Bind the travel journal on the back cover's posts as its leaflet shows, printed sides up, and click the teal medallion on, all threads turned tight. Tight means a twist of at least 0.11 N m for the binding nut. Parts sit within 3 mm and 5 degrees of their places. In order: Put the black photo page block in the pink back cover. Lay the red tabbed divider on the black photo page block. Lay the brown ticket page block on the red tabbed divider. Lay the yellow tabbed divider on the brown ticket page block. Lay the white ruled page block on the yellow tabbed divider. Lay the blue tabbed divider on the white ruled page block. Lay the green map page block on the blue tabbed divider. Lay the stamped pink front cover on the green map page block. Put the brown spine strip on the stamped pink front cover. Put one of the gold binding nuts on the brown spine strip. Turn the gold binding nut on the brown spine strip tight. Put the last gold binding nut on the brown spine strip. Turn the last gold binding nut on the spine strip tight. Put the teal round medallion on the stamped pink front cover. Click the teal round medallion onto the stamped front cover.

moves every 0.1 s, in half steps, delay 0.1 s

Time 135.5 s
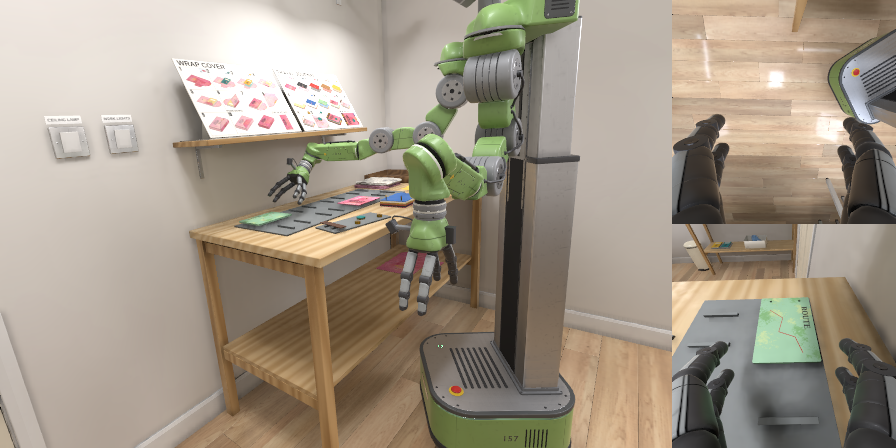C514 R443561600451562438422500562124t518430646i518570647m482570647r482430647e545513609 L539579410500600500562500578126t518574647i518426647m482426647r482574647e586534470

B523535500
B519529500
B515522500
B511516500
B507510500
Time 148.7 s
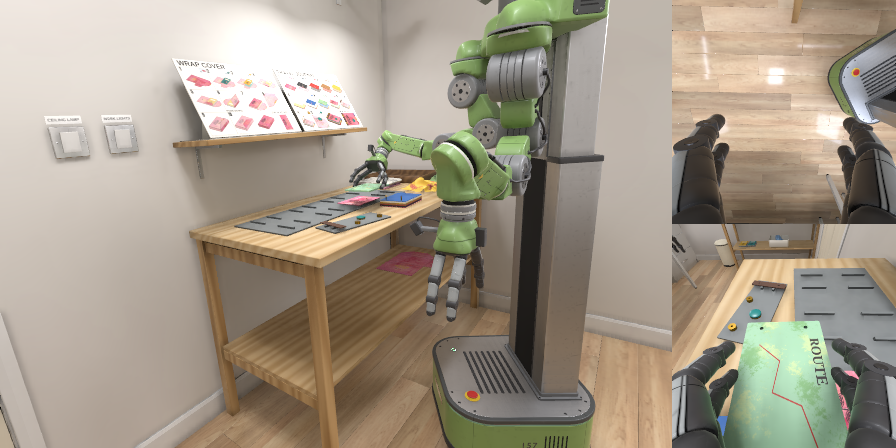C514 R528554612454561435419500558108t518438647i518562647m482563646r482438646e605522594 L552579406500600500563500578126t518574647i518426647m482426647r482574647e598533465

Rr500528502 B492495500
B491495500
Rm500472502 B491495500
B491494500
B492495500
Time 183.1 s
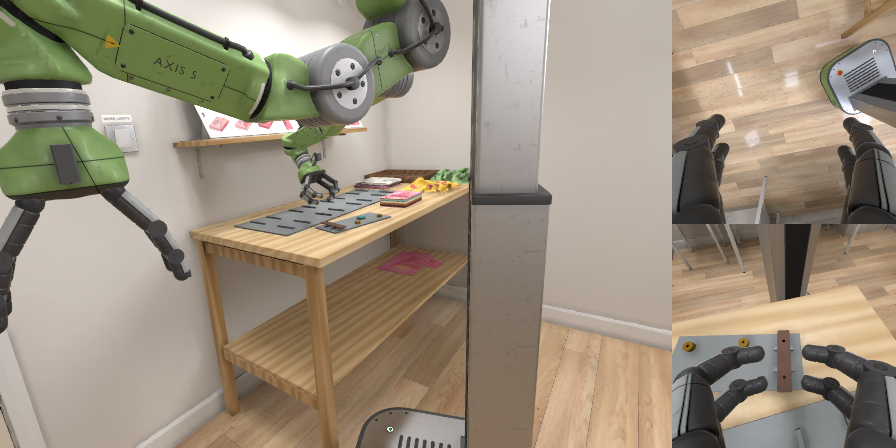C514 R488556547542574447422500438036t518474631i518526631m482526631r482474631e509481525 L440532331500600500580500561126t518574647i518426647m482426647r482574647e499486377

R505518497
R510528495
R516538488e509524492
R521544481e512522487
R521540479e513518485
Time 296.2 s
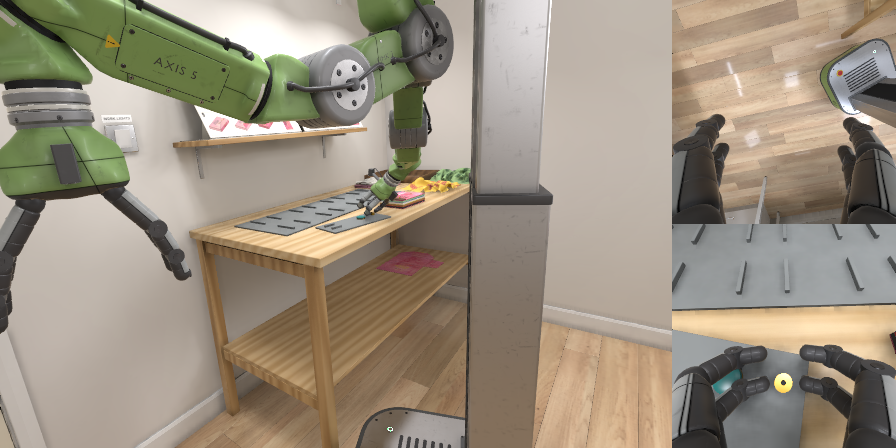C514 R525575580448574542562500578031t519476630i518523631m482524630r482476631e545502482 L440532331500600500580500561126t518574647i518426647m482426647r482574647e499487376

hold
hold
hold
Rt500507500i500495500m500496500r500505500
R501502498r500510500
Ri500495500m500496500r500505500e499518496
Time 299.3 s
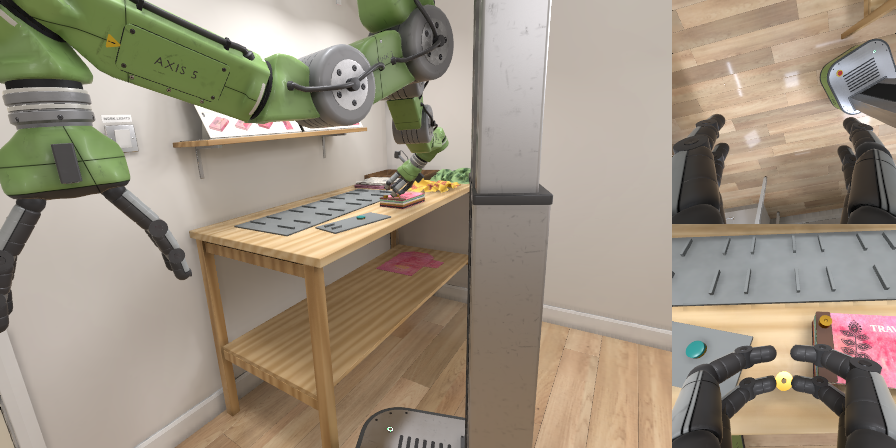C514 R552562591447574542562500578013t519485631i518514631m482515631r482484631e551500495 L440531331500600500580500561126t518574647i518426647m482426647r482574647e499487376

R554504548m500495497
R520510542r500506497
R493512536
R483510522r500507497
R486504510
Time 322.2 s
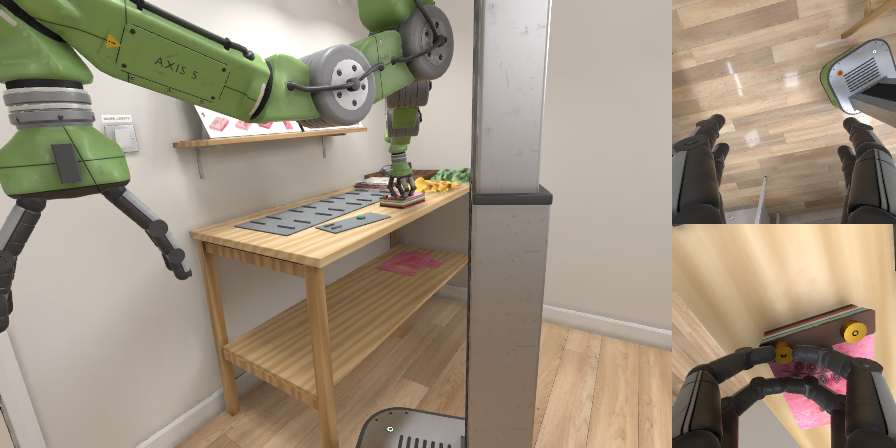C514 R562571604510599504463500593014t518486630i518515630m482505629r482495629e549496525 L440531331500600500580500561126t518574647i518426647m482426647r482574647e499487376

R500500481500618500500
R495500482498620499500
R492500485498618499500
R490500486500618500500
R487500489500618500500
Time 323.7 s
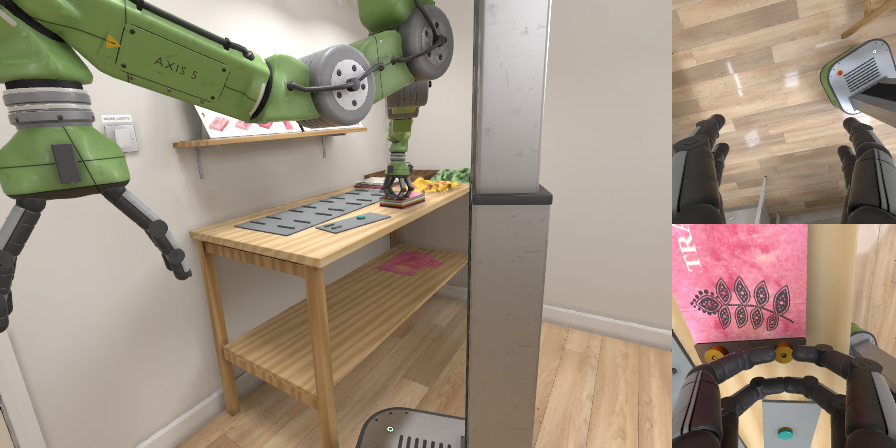C514 R555571599492599492568500426013t518486630i518515630m482505629r482495629e551483531 L440532331500600500580500561126t518574647i518426647m482426647r482574647e499487376

Rt500510494i499484492m500486491r500514491
Rt500503498i500494497m500495497r500505497
Rt500499500i500500501m500500501r500500501
Rt500499500i500501500m500501500r500499500
R501500498t500498500i500502500m500501500r500498500
Rt500498500i500502500m500502499r500498499
Rt500495500i500506500m500507500r500493500
Rt500493500i500509500m500512500r500489500
Rt500493501i500509500m500511501r500490501
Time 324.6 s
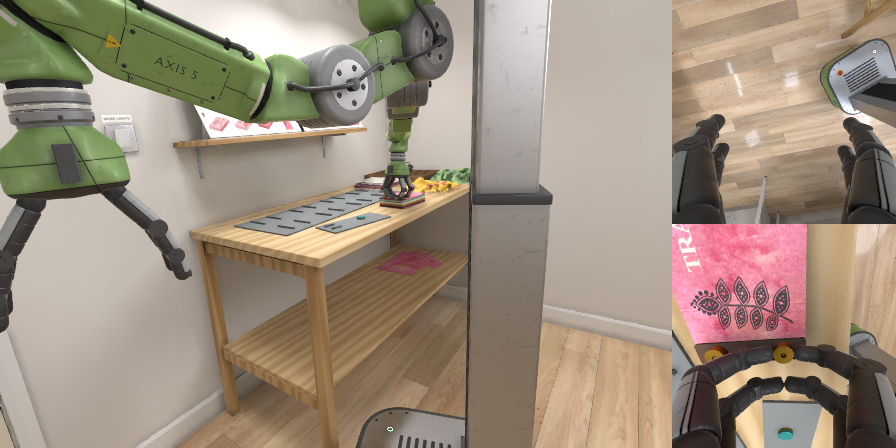C514 R555571599493599492568500426020t518482630i518518630m482509630r482491629e551484531 L440531331500600500580500561126t518574647i518426647m482426647r482574647e499487376

Rt501495501i500507501r500493501
Rt501497501i500505500
Ri500503501m500502500
Rr500499500
Rt500503501i500501501
Rt500504500i500496501
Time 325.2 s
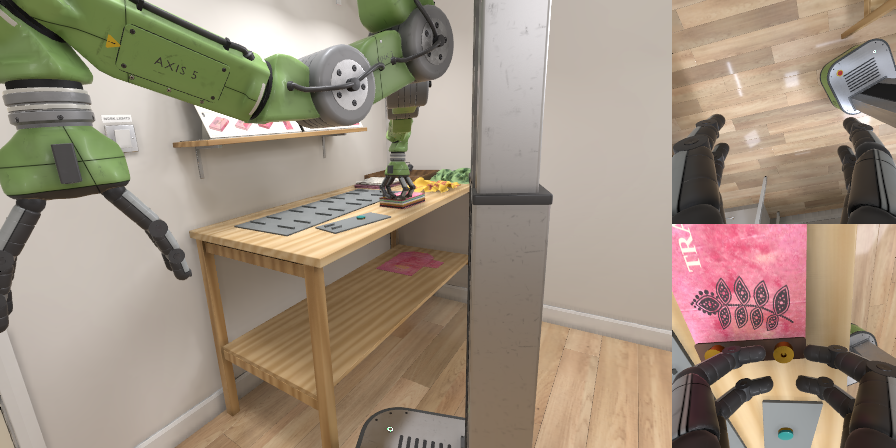C514 R555571599493599493568500427036t519475631i518527630m482520631r482480631e551484531 L440532331500600500580500561126t518574647i518426647m482426647r482574647e499487376

Rt500504500
Ri500495500
Ri500495500
Rt500502499i500496499m500495498r500504498
R500498500t500505497i500493497m500491496r500509496
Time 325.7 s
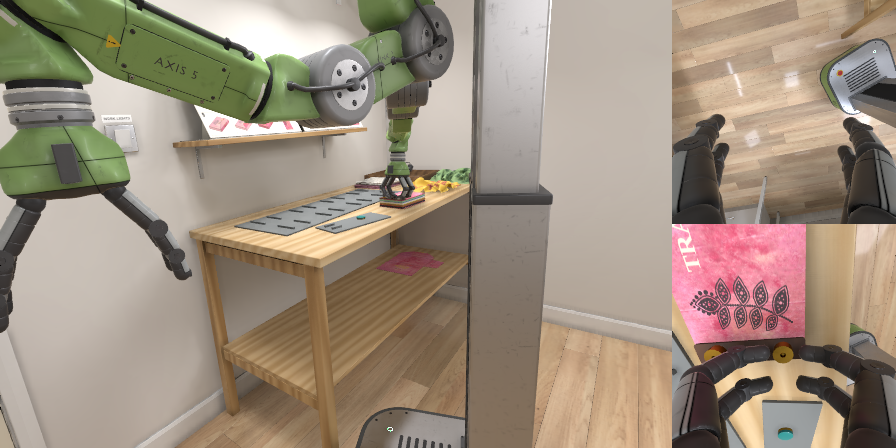C514 R555571599493599492568499426027t519479631i518522630m482520631r482480630e551484531 L440531331500600500580500561126t518574647i518426647m482426647r482574647e499487376

R501496498500494500500t500507497i500492496m500489495r500510495
R506496495500470500500t500499501i500501501m500504502r500496502
R509496492500442500500i500503503
R513496492500414500500t500495502i500504503
R515498492500394500500r500497501
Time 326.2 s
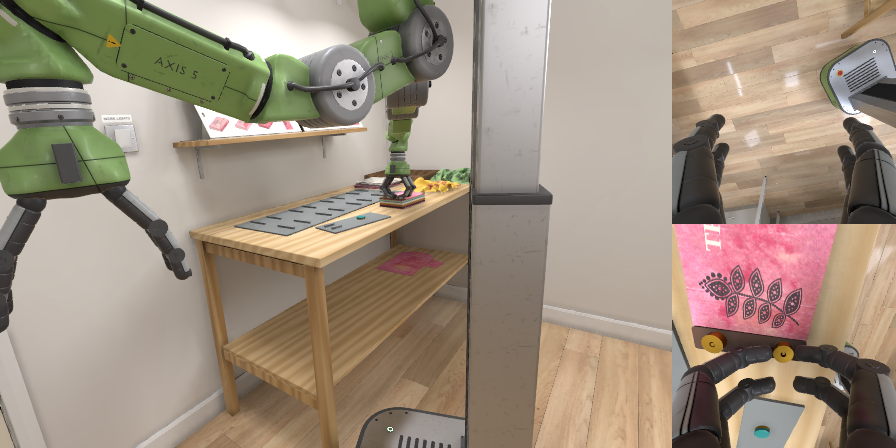C514 R556570598495599491587499450023t519481630i518519630m482518630r482481630e551484531 L440531331500600500580500561126t518574647i518426647m482426647r482574647e499487376

R518498497500384500500t500499500
R519500500500382500500
R518498503500382500500
R515498505500384500500
R514498509500384500500
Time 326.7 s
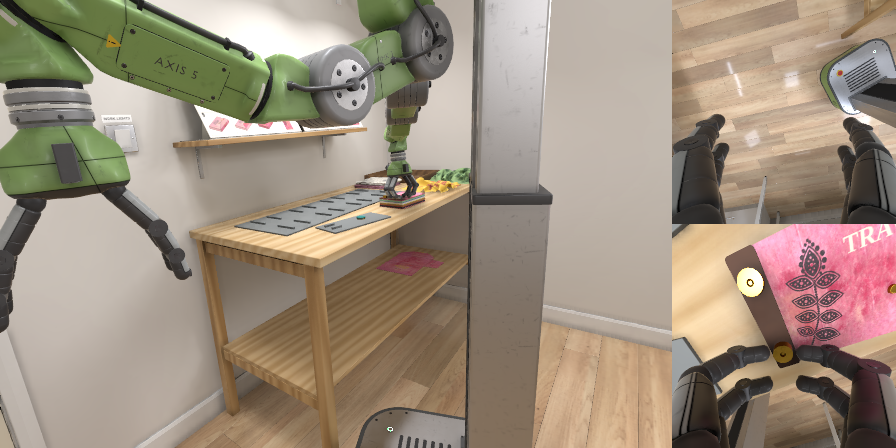C514 R561570598506599491585500552026t519479630i518521631m482520631r482480631e550488530 L440531331500600500580500561126t518574647i518426647m482426647r482574647e499487376

R511500512500382500500
R508500515500382500500
R505498516500384500500
R502498515500384500500
R498500514500382500500
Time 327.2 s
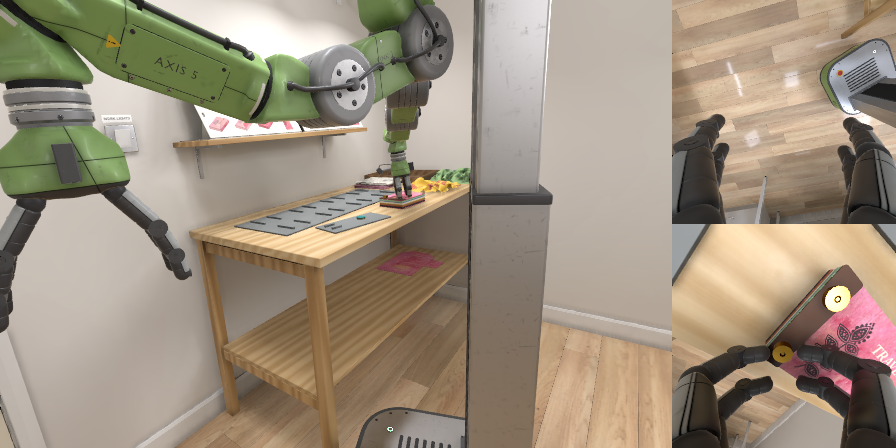C514 R563570603511599501494500600026t519479630i518521631m482520631r482480631e549492527 L440531331500600500580500561126t518574647i518426647m482426647r482574647e499487376

R494500513500382500500
R491498514502384501500
R489498509500384500500
R486498506500382500500
R484498503500382500500
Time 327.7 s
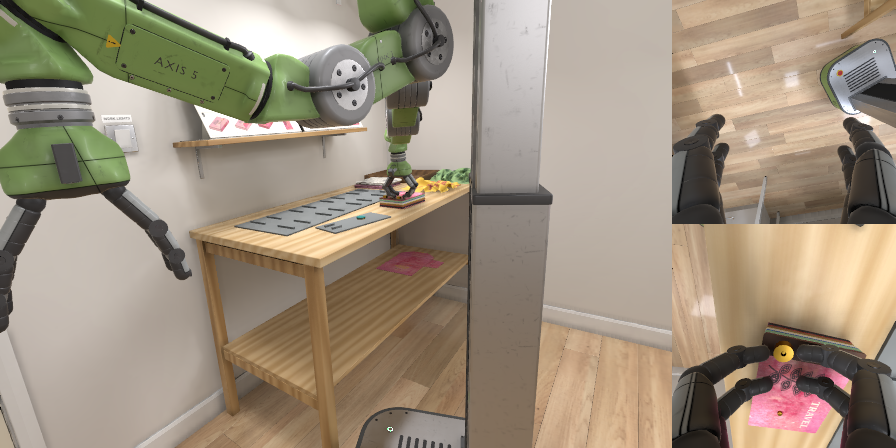C514 R560570606505599510409500541026t519479630i518521631m482520631r482480631e550496525 L440531331500600500580500561126t518574647i518426647m482426647r482574647e499487376

R483500501499382502500
R484498497499384502500
R486498491502384501500
R487500488502382501500
R488500484500382500500
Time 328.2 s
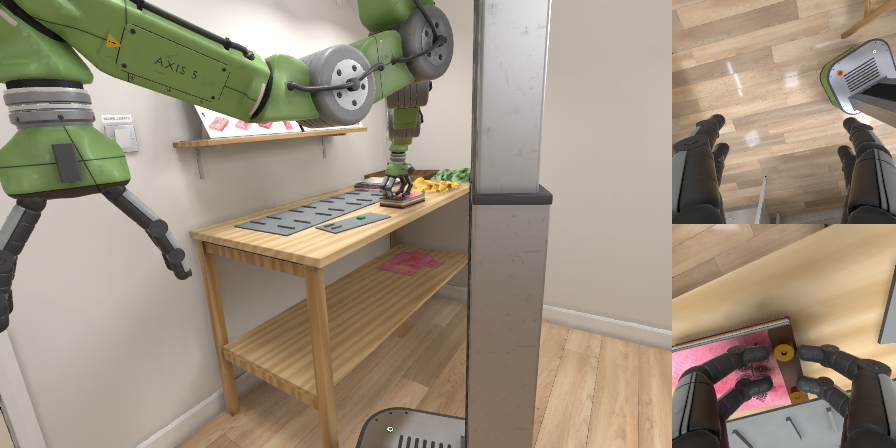C514 R555570606493599508422500438026t519479630i518521631m482520631r482480631e550498525 L440531331500600500580500561126t518574647i518426647m482426647r482574647e499487376

R492496485500384500500
R495498484500386500500
R498500485500402500500
R502502488500424500500
R502502492500458500500
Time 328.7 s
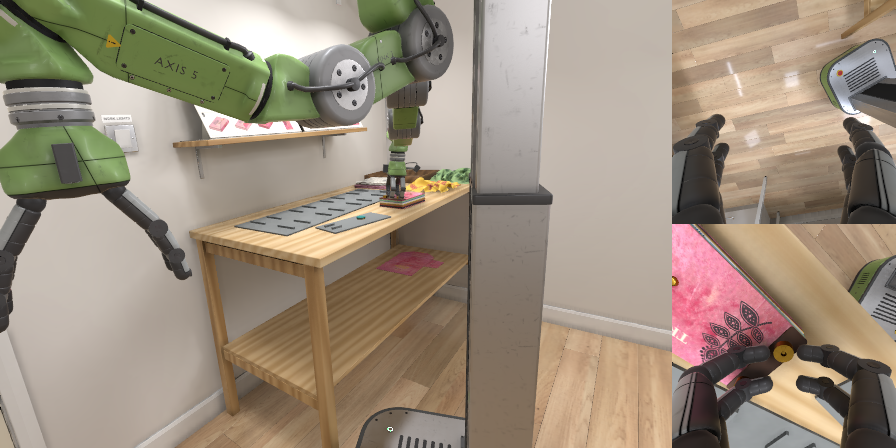C514 R553570602490599499510500400026t519479630i518521631m482520631r482480631e551498527 L440531331500600500580500561126t518574647i518426647m482426647r482574647e499487376

R502502494500486500500
hold
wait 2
R501500498t500506500i500495500m500495500r500505500
hold
R499500497m500495500r500505500
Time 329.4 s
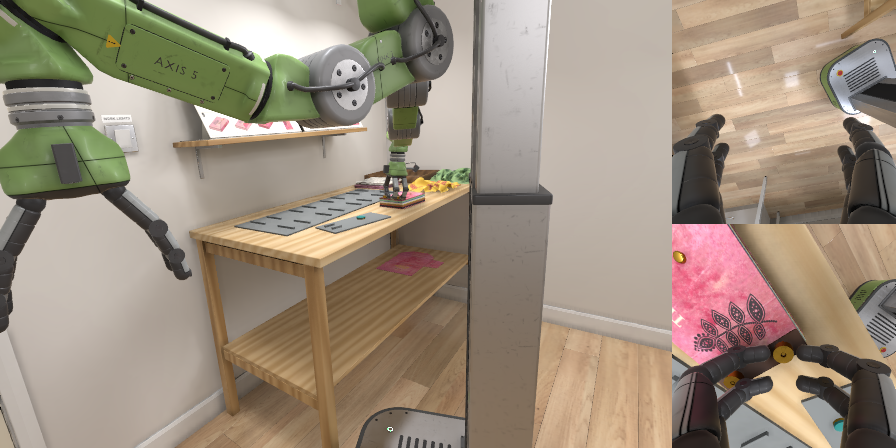C514 R553571601490599497522500402023t519480630i518520630m482520631r482481631e551498527 L440531331500600500580500561126t518574647i518426647m482426647r482574647e499487376

Rt500498500i500501500m500495500r500505500
Rm500495500r500505500
Rm500495500r500505500
Rm500495500r500505500
R503498499500504500500m500495500r500505500
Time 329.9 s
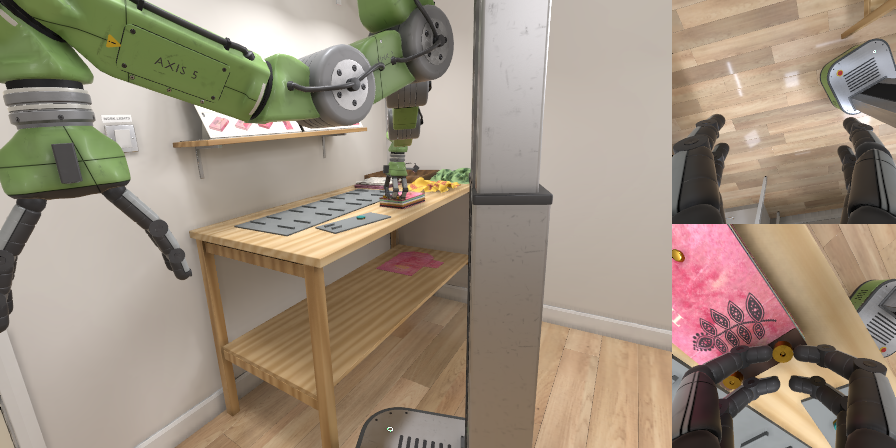C514 R553571601490599497522500402019t519482630i518517630m482512631r482489631e551499527 L440531331500600500580500561126t518574647i518426647m482426647r482574647e499487376

R501498503500528500500m500495500r500505500
R501500509500558500500t500502500i500499500m500499499r500501499
R503500511499588502500t500508498i500491497m500492495r500507495
R504500514499608502500t500512495i500484492m500485490r500514490
R508500513500616500500t500514493i500481489m500481487r500518487
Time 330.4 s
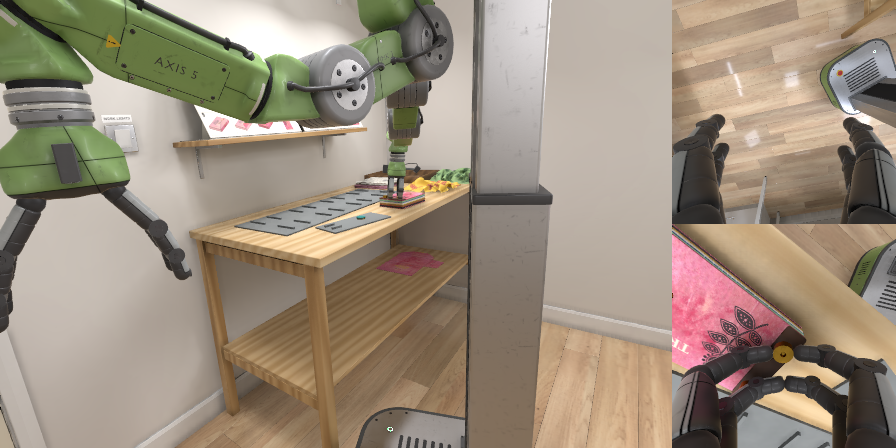C514 R553571603490599501482499402017t519483630i518516630m482507630r482493630e551498526 L440531331500600500580500561126t518574647i518426647m482426647r482574647e499487376

R511498512501618498500
R514498509500618500500t499514492i500481489r500518488
R517498505502618501500
R518498502500618500500
R517498499500618500500
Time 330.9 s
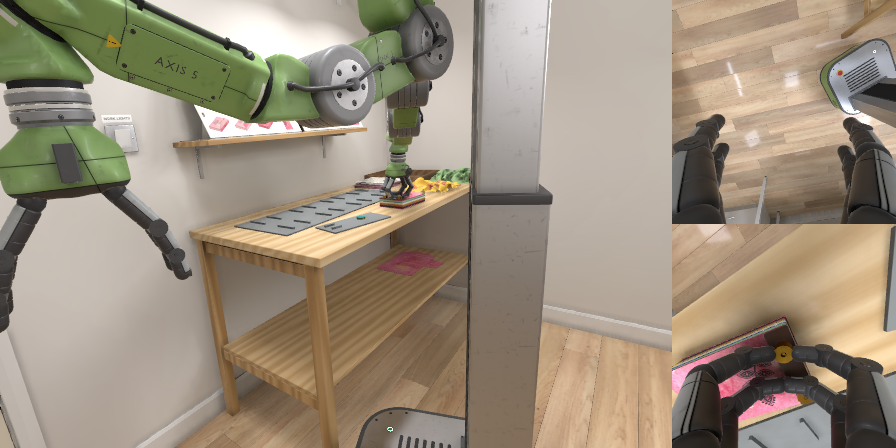C514 R557571606496599510405499470014t518486630i518515630m482505629r482495629e550497524 L440531331500600500580500561126t518574647i518426647m482426647r482574647e499487377

R516498495501618498500
R515498492501618498500
R514500488500620500500
R513500485500620500500
R509500484500618500500
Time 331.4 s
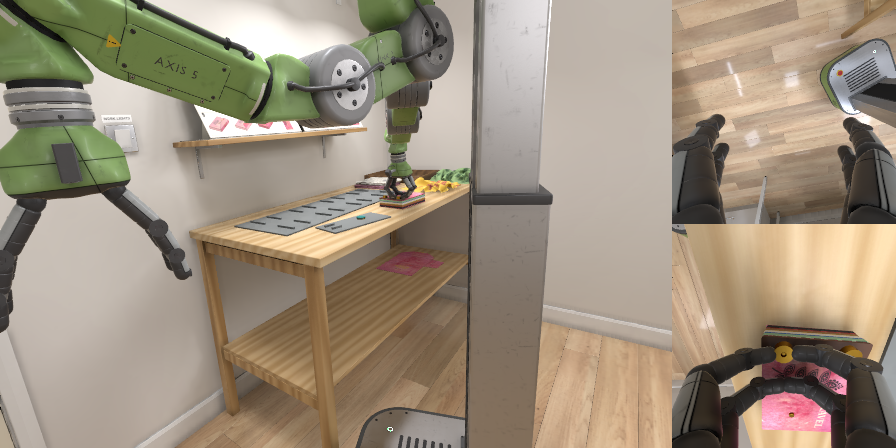C514 R561571605507599507430500571014t518486630i518515630m482505629r482495629e549494525 L440531331500600500580500561126t518574647i518426647m482426647r482574647e499487376

R505498483500618500500
R502498482500618500500
R497498482500618500500
R493498483500618500500e500486513
R490498484500620500500e502486513
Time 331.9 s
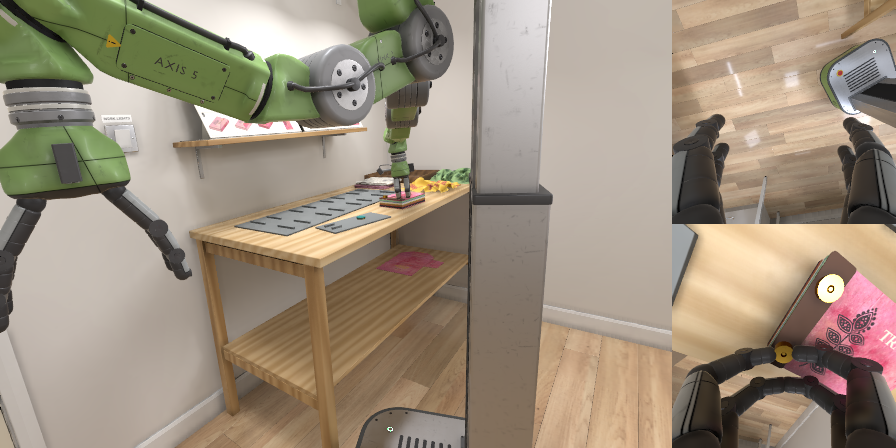C514 R562571600510599497531500595014t518486630i518515630m482505629r482495629e549490528 L440531331500600500580500561126t518574647i518426647m482426647r482574647e499487376

R489498488498620499500e502486513
R486498491498618499500e503496509
R485498493500618500500
R484500497500618500500
R485500502500620500500t501513492i499480488
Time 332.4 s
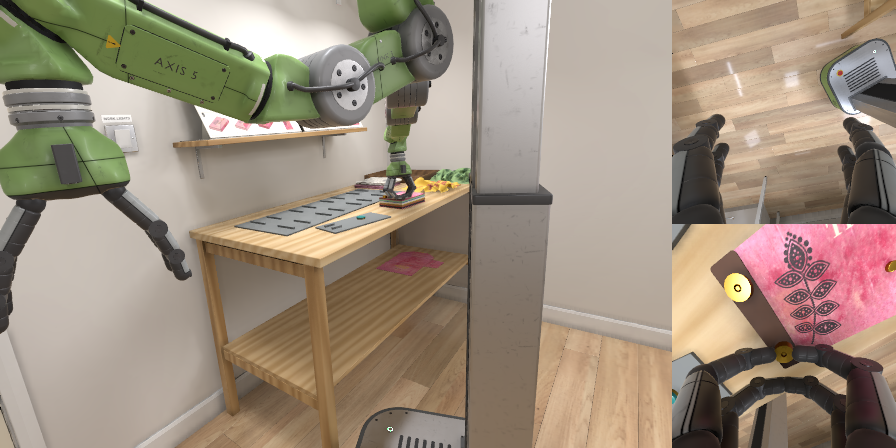C514 R558571597502599490599500515014t518486630i518515630m482505629r482495629e550487530 L440532331500600500580500561126t518574647i518426647m482426647r482574647e499487376

R486498504500616500500i499480488
R490498505499598502500i499480488
R494500506499576502500i498480488
R497500503500544500500i498480488
R500498500500516500500i498480488
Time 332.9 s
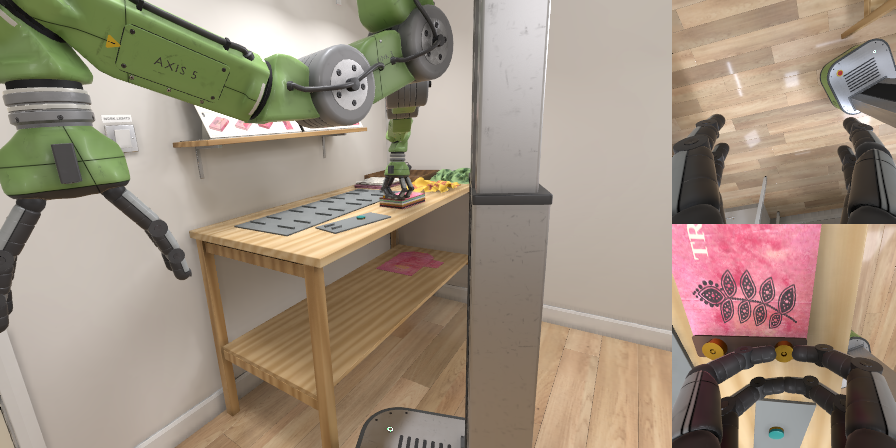C514 R554571599492599492570500429014t519486630i518515630m482505629r482495629e551483531 L439531331500600500580500561126t518574647i518426647m482426647r482574647e499487376

Ri498480488
Ri498480488
Rt500510494i499484491m500486491r500514491
Rt500503498i500494497m500495497r500505497
Rt500499500i500500501m500500501r500500501
Rt500499500i500501500m500501500r500499500
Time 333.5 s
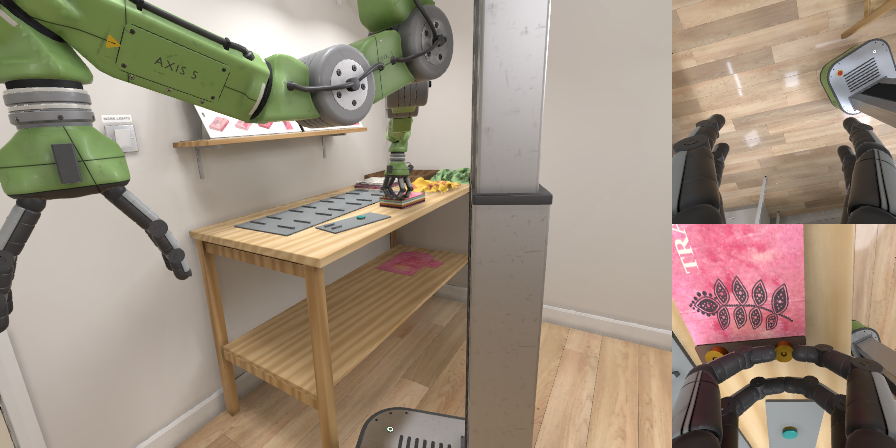C514 R554571599492599493565500424014t519486630i518515630m482505629r482495629e551483531 L439531331500600500580500561126t518574647i518426647m482426647r482574647e499487377

Rt500498500i500502500m500501500r500498500
Rt500498500i500503500m500502499r500498499
Rt500495500i500506500m500507500r500493500
Rt500493500i500509500m500512500r500488500
Rt500493500i500509500r500489501
Ri500507500m500507500
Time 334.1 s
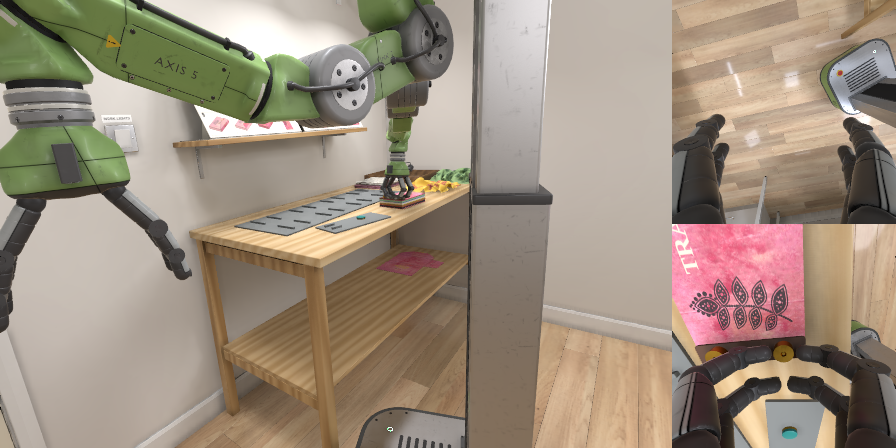C514 R554571599492599493565500424026t519479630i518521630m482513630r482487630e551483531 L440531331500600500580500561126t518574647i518426647m482426647r482574647e499487376

Rt500499501
Rt500502500
hold
Rt500504500i500497500
Ri500496500
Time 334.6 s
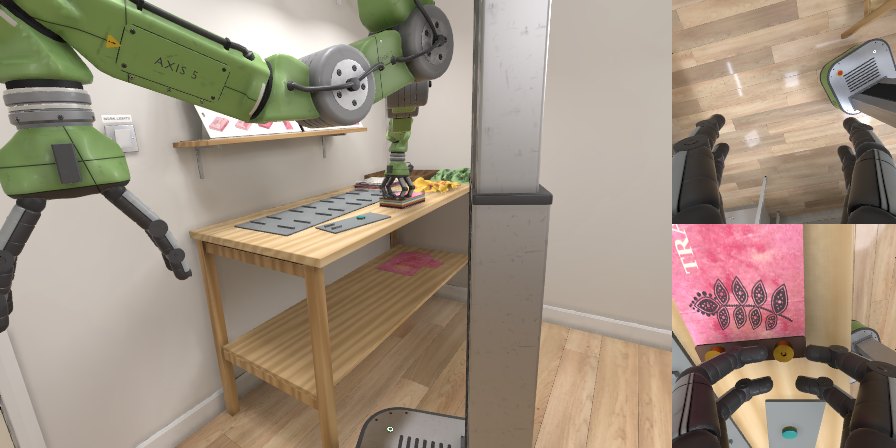C514 R554571599492599493565500424035t519477630i518528630m482520630r482480630e551483531 L440531331500600500580500561126t518574647i518426647m482426647r482574647e499487376

Rt500500501i500500501
Rt500502499i500495498m500495498r500505498
Rt500505497i500490496m500490496r500510496
Rt500508496i500486494m500487494r500513494
Rt500506497i500490496m500492496r500508496
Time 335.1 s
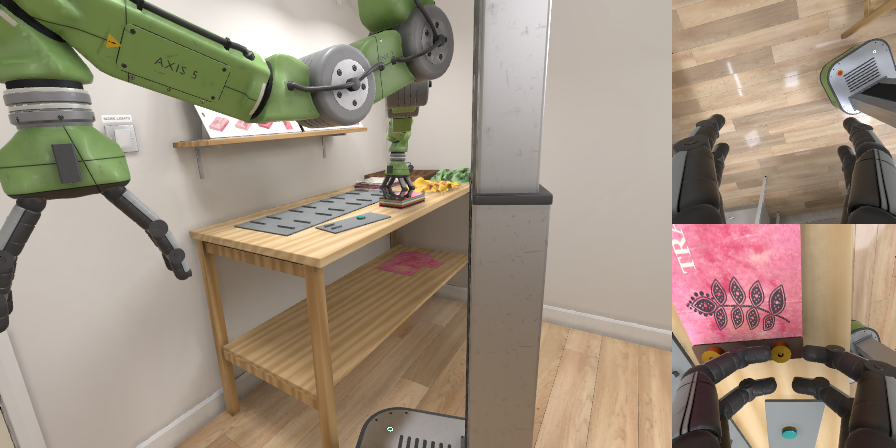C514 R554571599492599493565500424027t519481629i518525630m482513628r482486628e551483531 L440531331500600500580500561126t518574647i518426647m482426647r482574647e499487376

R503496499500496500500t500498502i500495501m500509504r500491504
R505496497500470500500i500494501
R508496494502440501500t499497502i500493501
R511496493502412501500
R515498492500394500500i500493498
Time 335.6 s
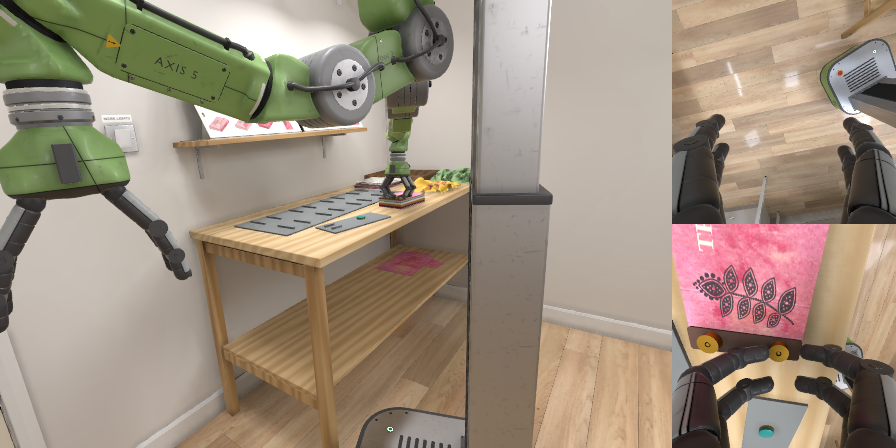C514 R556570598494599491585500447029t518478632i518523632m482519630r482480631e551483531 L440531331500600500580500561126t518574647i518426647m482426647r482574647e499487376

R518500497500384500500t500501499i500493497
R519500500500382500500t500502499i500494497
R516498501500382500500i500498499
R515498505500382500500i500502500
R514500509500382500500i500504501
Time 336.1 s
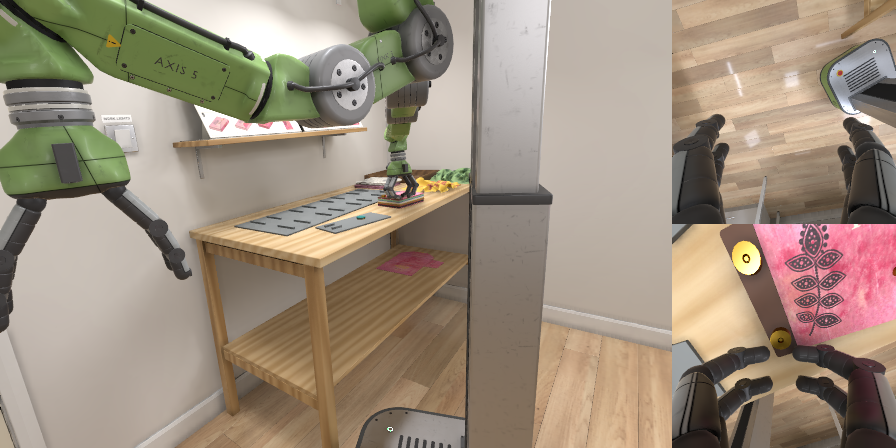C514 R560570598505599491587500549021t518479631i518516630m482520631r482480631e550487530 L440531331500600500580500561126t518574647i518426647m482426647r482574647e499487376

R513500511500382500500
R510498514502382501500
R505498516502382501500
R502500515500382500500
R498500514501382498500
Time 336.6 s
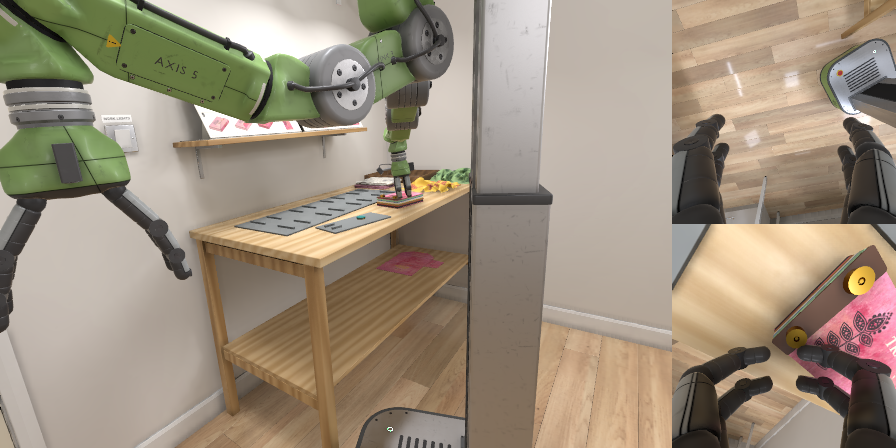C514 R563570602510599501496500600025t518479631i518521631m482520631r482480631e549492527 L440531331500600500580500561126t518574647i518426647m482426647r482574647e499487377

R491498514502382501500i500499499
R488500511500382500500
R487500508500382500500
R486498506500382500500
R485498502500382500500
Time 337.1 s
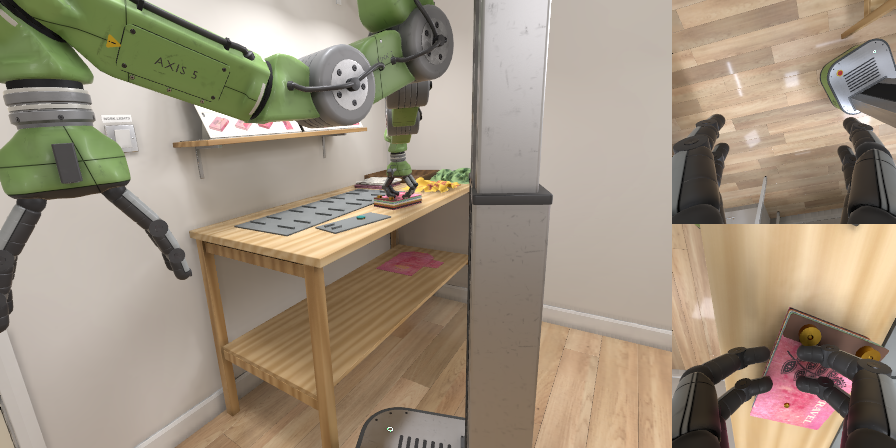C514 R560570606504599509410500543025t518479631i518521630m482520631r482480631e549495525 L440531331500600500580500561126t518574647i518426647m482426647r482574647e499487376

R484498499502382501500
R485500495502382501500
R486500491500382500500
R487500488500382500500
R490498486502382501500i500500501
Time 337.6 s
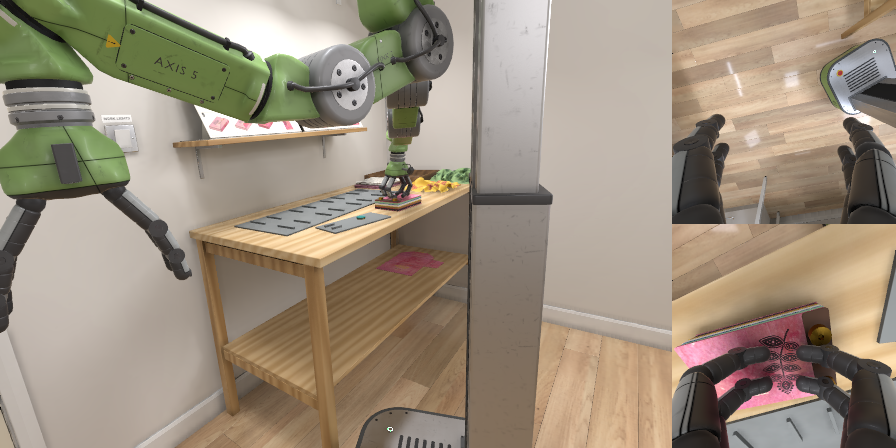C514 R555570606494599508421500439025t518479631i518520630m482520631r482480631e550497525 L440532331500600500580500561126t518574647i518426647m482426647r482574647e499487376

R493500483500382500500
R497500482500384500500
R499504483500402500500
R502504486502424501500
R502504492501456503500i500501501
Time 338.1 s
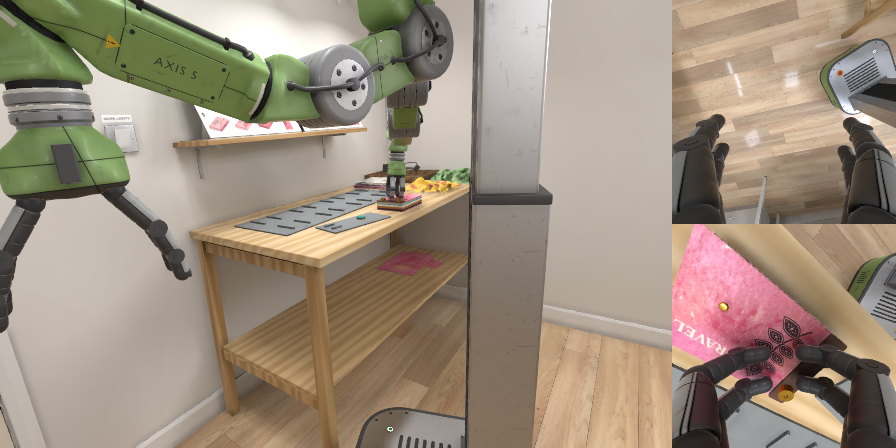C514 R553570601490599498508499400024t518479631i518519630m482520631r482480631e551498527 L440532331500600500580500561126t518574647i518426647m482426647r482574647e499487376

hold
hold
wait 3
R501500498
hold
hold
